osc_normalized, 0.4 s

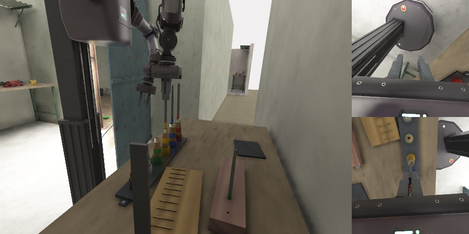R 312 -98 261, -3 -10 -99, -96 29 0, 4. L 143 219 156, -19 -23 -95, 97 10 -21, 30. Base. Camera 389 -784 379, -5 96 -28, 100 6 2

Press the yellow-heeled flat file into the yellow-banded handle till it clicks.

[0.001, -0.001, -0.060, -0.003, 0.002, 0.000, 0.53, 0.000, 0.000, 0.000, 0.000, 0.000, 0.000, 0.46, 0.000, 0.000, 0.000]
